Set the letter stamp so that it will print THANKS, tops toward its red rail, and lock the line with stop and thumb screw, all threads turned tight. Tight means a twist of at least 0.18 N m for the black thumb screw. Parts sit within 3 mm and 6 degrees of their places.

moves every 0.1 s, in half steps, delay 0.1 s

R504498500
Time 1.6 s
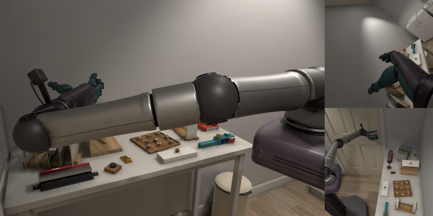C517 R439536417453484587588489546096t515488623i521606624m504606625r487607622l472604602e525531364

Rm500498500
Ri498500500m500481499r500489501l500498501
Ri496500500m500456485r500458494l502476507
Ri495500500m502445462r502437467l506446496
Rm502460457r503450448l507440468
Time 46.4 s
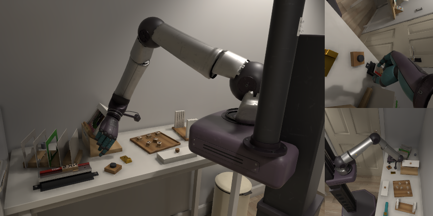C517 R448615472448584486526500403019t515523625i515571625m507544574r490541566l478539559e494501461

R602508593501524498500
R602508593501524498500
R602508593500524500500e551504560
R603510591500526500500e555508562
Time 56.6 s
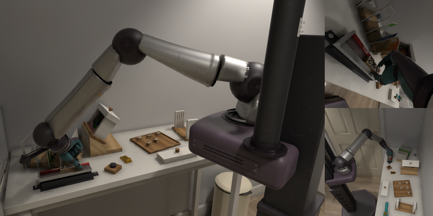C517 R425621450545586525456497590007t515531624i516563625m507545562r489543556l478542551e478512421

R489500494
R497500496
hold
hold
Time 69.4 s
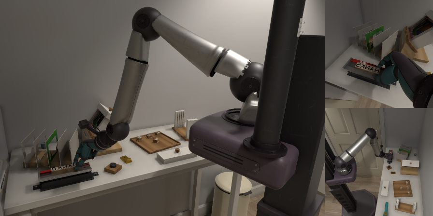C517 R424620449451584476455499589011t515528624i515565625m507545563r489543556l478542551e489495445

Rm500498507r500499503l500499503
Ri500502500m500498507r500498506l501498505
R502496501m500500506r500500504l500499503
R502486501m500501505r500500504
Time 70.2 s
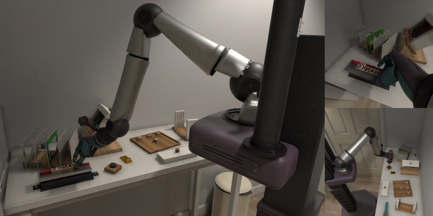C517 R424614450451584476455499589019t515523624i515570625m507543574r490541564l478539558e493488444

R507394504500498500500r500499501l501500501
R519392520500494500500
R538398539500490500500l500500501
R561418568500484500500
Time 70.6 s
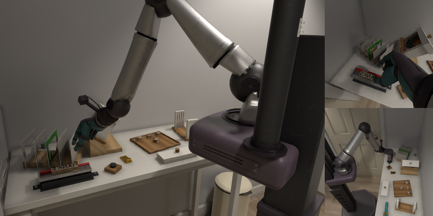C517 R427593453451584474452499588019t515523624i515570625m507543574r490540566l479539559e505472443

R580442587498480499500
R589468599498476499500
R591484600500476500500e618500622
R587494598499476502500e626518620
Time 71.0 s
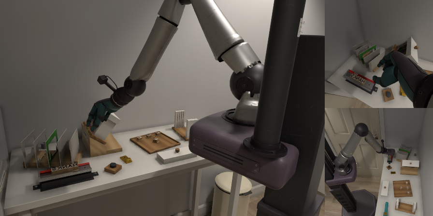C517 R440586467455584469442500582019t515523624i515570625m507543574r490540566l478539560e525467461

R586498593499476502500e638534618
R584500592500478500500e661554619
R582500591500478500500e686580619
R581498593500478500500
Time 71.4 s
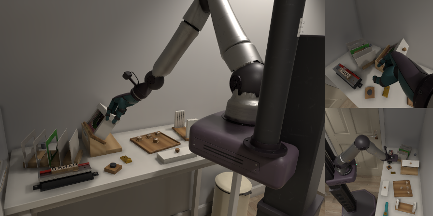C517 R455586484461584462431500572019t515523624i515570625m507543574r490540566l478539560e553475483

R586498600500478500500
R591494608502478501500
R596494612501476503500
R597494611499474502500
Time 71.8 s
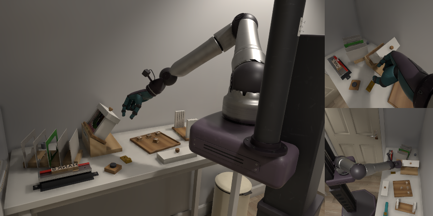C517 R473586505467584457420500560019t515523624i515570625m507543574r490540566l478539560e592507496

R597498606500474500500
R594500602500474500500
R587502594500474500500
R577508584500478500500
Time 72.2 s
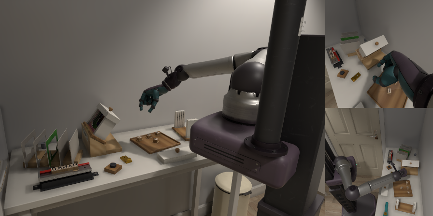C517 R490586525474584452412500547019t515523624i515570625m507543574r490540566l478539560e604528495

R555526558500484500500
R533546535500490500500e491546504
R516572513e488554505
R507592504501498498500e486556504
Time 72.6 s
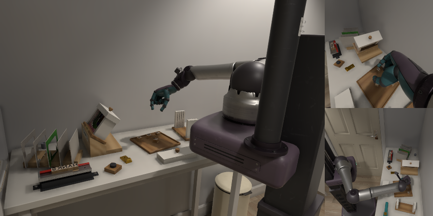C517 R498591533478584450408500540019t515523624i515570625m507543574r490540566l478539560e603537495

R501604498e486560501
R499604497e485562498
R499602497
R499594497
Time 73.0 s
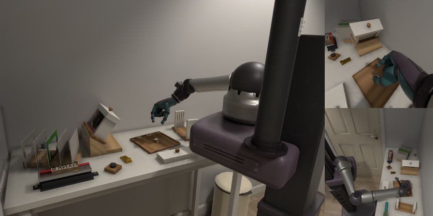C517 R498612534478584450408500540019t515523624i515570625m507543574r490540566l478539560e600548495

R500572496
R501548498
R501524498
hold
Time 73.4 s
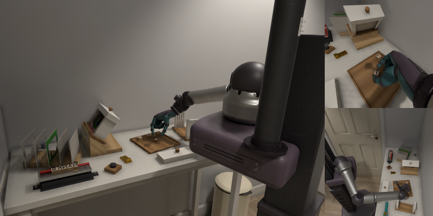C517 R498623534478584450408500540019t515523624i515570625m507543574r490540566l478539560e598554495

hold
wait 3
R499498497
R497496496
hold
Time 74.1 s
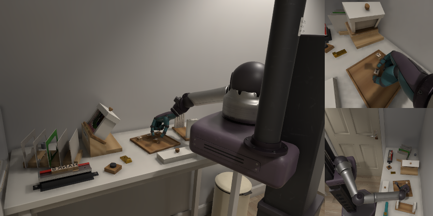C517 R498623533479584450408500540019t515523624i515570625m507543574r490540566l478539560e598554495

hold
hold
R496500498
R495504497
R492510498
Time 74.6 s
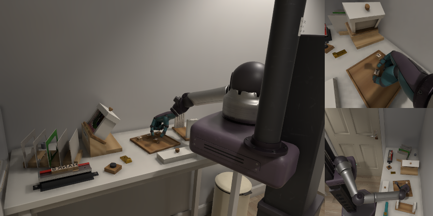C517 R497624533479584450408500540019t515523624i515570625m507543574r490540566l478539560e597554495

R492514498500502500500
R494520499
R498524499
R501520498
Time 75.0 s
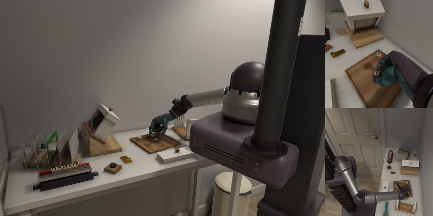C517 R496627533478584450409500540019t515523624i515570625m507543574r490540566l478539560e596556495

R499514497
R499506497
hold
hold
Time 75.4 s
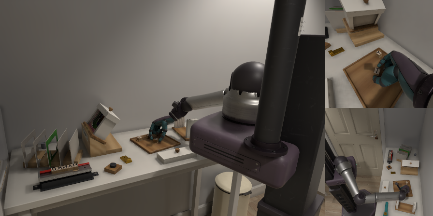C517 R496629533478584450409500540019t515523624i515570625m507543574r490540566l478539560e595557495

hold
Rt501504500i500495500
hold
Rt500504500i500495500
Rt500504500i500495500
Ri500495500
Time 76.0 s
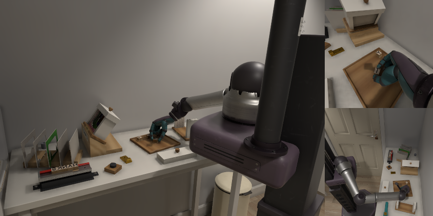C517 R496629533478584450409500540011t515528624i515565626m507543574r490540566l478539560e595557495

Rt500503500i500494500
Ri500496499
Rt501509498i502491497m500500498r500500498l501500498
Rt501516495i502485494m500500497r500500497
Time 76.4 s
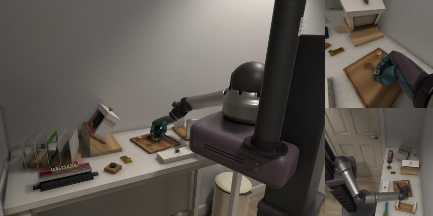C517 R496629533478584450409500540009t515528625i515561626m507543574r490540565l478539559e595557495

Rt502518494i503485494m500500497l501500497
R501492498t502518494i503484494m500500497r500500497
R501482498t501517495m500500497r500500497l501500498e505498498
R501462498m500500497l501500498
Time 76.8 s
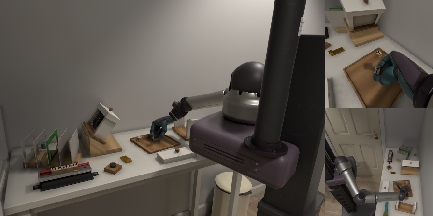C517 R496628533478584450409500540007t515530624i516561625m507544570r490540562l479539556e596557495

R501438498m500500497r500500497l500500498
R497414494
R492400486500502500500t502517495m500500497r500501497l500500498
R476400469500506500500e521434503
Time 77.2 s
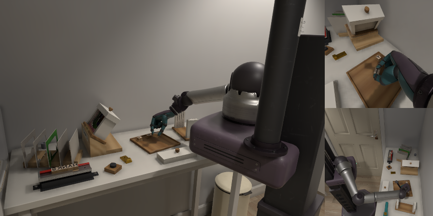C517 R496615533478584450409500541007t515530624i516561625m507544566r490540559l479540554e599548496

R456408444500512500500m500500497r500501498l500501498e521432500
R437430420500518500500
R423454400499524502500
R413478388499526502500m500501499r500501499l500501499
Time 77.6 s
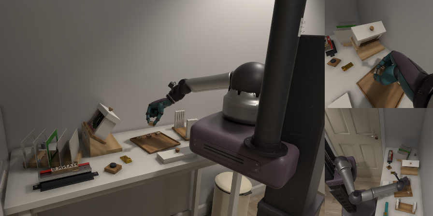C517 R485601520473584453413500550007t515530624i516561625m507544563r490541557l478540552e601534496

R411492384500526500500
R412498387500526500500
R416498392499524502500r499502499
R419496394499524502500e279318465
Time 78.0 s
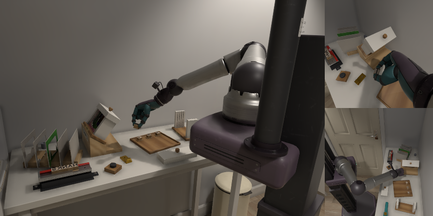C517 R471601502467584457421501562008t515530624i516561625m507545563r490542556l478541551e579505499

R419494398499524502500e270350437
R418494400502528501500e278388414
R415496398502528501500
R413496393503528499500
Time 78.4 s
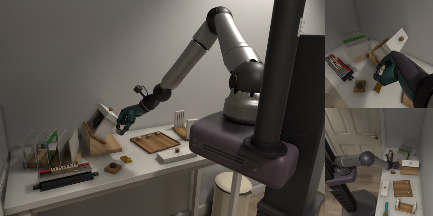C517 R456600483460583462432501573008t515530624i516561625m507545563r489543555l478541551e539483485

R412498390503526499500
R413498388503526499500
R419502394500524500500
R430506407500522500500
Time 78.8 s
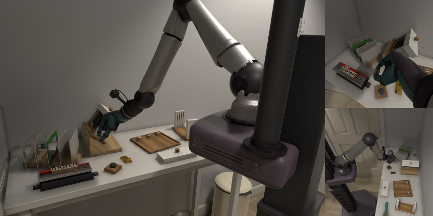C517 R439600464454584470445500584008t515530624i516561625m507545563r489543555l478541551e513478463

R450524433500516500500
R470540458500510500500t503517495
R487558482
R497564494
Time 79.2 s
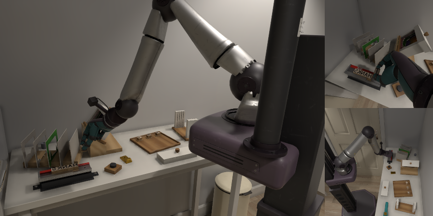C517 R430605453452584474453500588008t516530624i516561625m507545563r489543555l478541551e501484455

R502554496
R503536499
hold
R504506500
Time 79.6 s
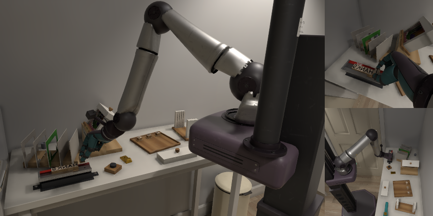C517 R430615452452584474453500588008t516530624i516561625m507545563r489543555l478541551e497491457

hold
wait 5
R504498502
hold
hold
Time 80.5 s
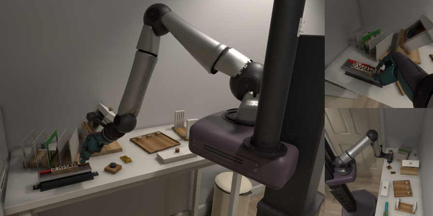C517 R430615452452584474453500588008t516530624i516561625m507545563r489543555l478541551e497491457

hold
R503502499
R502508501501502498500
R500516500
R499520502501502498500
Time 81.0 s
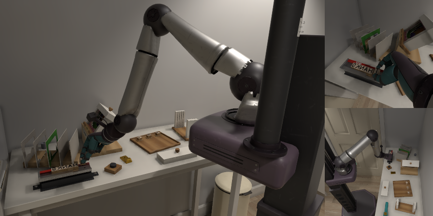C517 R430616453452584475454500589008t516530624i516561625m507545563r489543555l478541551e496492457

R501522503
R501518503
R500514500
R495506497
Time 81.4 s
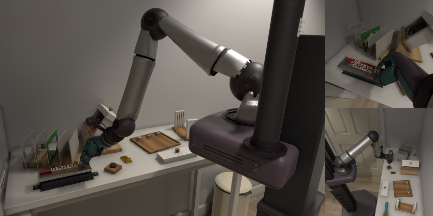C517 R430620453453584475454500589008t516530624i516561625m507545563r489543555l478541551e495496457

R490502492
R485500490
R482500488
R480500487
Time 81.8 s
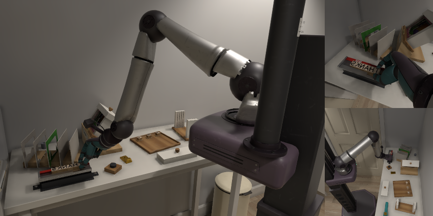C517 R427621452452584475454500589008t516530624i516561625m507545563r489543555l478541551e493497455

R485500490
R490498492
R496498495
hold
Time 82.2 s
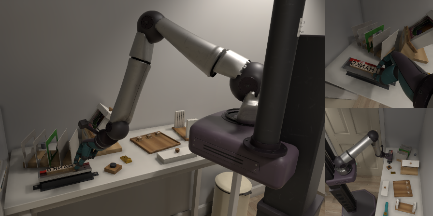C517 R424621450453584475454500589008t516530624i516561625m507545563r489543555l478541551e492497453

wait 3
R502500501t501510497i501490497
Rt500502500i500498500
Rt500498500i500502500
Rt500496500i500504500
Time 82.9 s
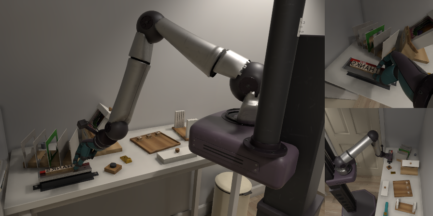C517 R424621450452584475454500589009t516529624i516562626m507545563r489543555l478541551e492497453

Rt500494500i500507500m500500502r500499501l500499501
Rt499494500i500508500m500499506r500499502l501498503
Rt498494500i499508500r500498506l501498505
Ri499506500m499500506r500499504l501499503
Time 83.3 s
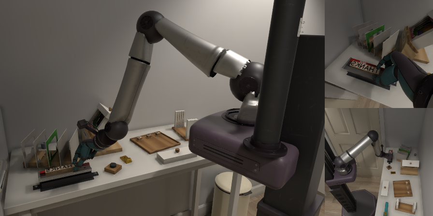C517 R424621450452584475454500589018t517524624i516569625m507544567r490542557l478540553e492497453

R503496499t498496500i499503500m499500506r500499507l500500502
R503488499i500499500l500500502
R504476500t498500500i500497500
R505464503501496498500t500503500r500500502l501500502
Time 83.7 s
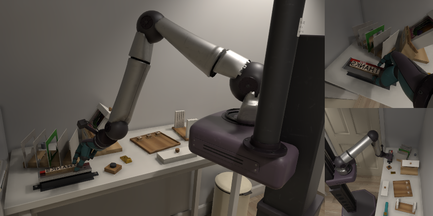C517 R424620450452584475454500589023t515520624i515573625m506543573r490540565l478539557e493496453

R513462509504486493500m500500501l501500502
R529472523510468482500
R546486537520448472500l500500502
R562498548531428465500
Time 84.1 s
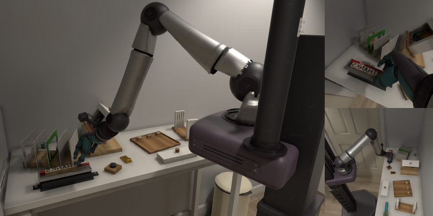C517 R427615452462588473443500582019t515523624i515571625m506543574r490540566l479539559e498488454

R575508555541416463500
R583512557548410467500
R585512556553408474500
R588512556556408481500
